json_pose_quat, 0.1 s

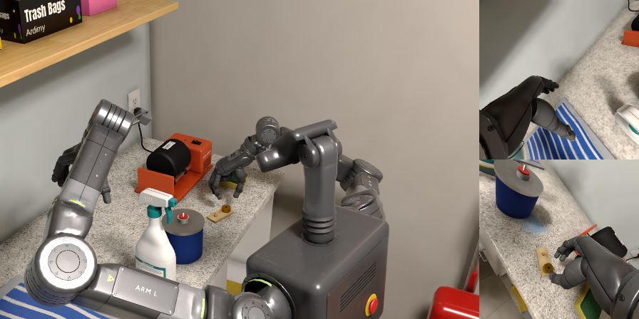R 485 -279 947, 0 0 -100, 72 70 0, 33, tips 15 23 125, 24 71 125, 7 71 125, -9 40 66, -22 38 59. L 496 190 1170, 0 0 -100, -100 0 0, 96, tips 15 12 123, 21 -106 124, 4 -106 125, -13 -107 122, -28 -104 102. Base. Camera -387 833 1831, 53 -70 -48, -78 -62 5
{"right": {"position": [0.485, -0.279, 0.947], "rotation": [0.001, -0.390, -0.921, -0.002], "gripper": 0.033, "thumb": [0.015, 0.023, 0.125], "index": [0.024, 0.071, 0.125], "middle": [0.007, 0.071, 0.125], "ring": [-0.009, 0.040, 0.066], "little": [-0.022, 0.038, 0.059]}, "left": {"position": [0.496, 0.190, 1.170], "rotation": [0.000, 0.707, -0.707, -0.001], "gripper": 0.096, "thumb": [0.015, 0.012, 0.123], "index": [0.021, -0.106, 0.124], "middle": [0.004, -0.106, 0.125], "ring": [-0.013, -0.107, 0.122], "little": [-0.028, -0.104, 0.102]}, "base": [0.000, 0.000, 0.000]}

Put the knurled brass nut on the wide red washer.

{"right": {"position": [0.486, -0.278, 0.928], "little": [-0.021, 0.038, 0.060]}}
